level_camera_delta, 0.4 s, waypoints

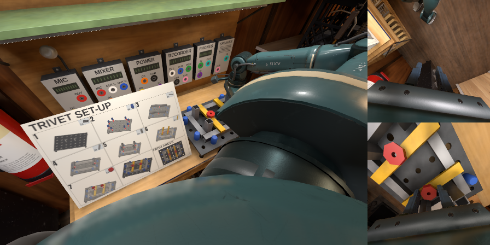R 207 446 499, 0 100 0, -8 0 100, 43. L -386 330 -151, 0 100 1, -25 1 -97, 36. Base. Head -49 48. Camera 548, 0 74 67, 100 0 0

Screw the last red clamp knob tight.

R500500500500471500461 L500500500 B500500500
